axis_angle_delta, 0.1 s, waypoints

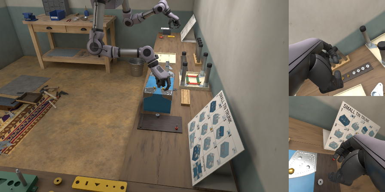R 409 -420 1018, 1 0 -100, 87 -50 0, 35, tips 15 22 124, 23 72 125, 5 72 126, -11 40 66, -27 38 59. L 461 359 1163, 5 0 -100, -100 -8 -5, 7, tips 15 -31 108, 22 -62 109, 5 -43 74, -11 -40 66, -27 -38 59. Base. Camera 435 -1449 1623, -11 83 -55, 99 13 0

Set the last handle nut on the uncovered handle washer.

right position: -0.4 -1.3 -4.8; rotation: 0.00 0.00 1.00 11.5; gripper: 3.5; thumb: 0.0 0.0 0.0; index: 0.0 0.0 0.0; middle: 0.0 0.0 0.0; ring: 0.0 0.0 -0.1; little: 0.0 0.0 0.0
left position: 0.0 0.0 0.0; gripper: 0.7; thumb: 0.0 -0.1 0.0; index: 0.0 0.0 0.0; middle: 0.0 0.0 -0.1; ring: 0.0 0.0 -0.1; little: 0.0 0.0 0.0
base: 0.0 0.0 0.0
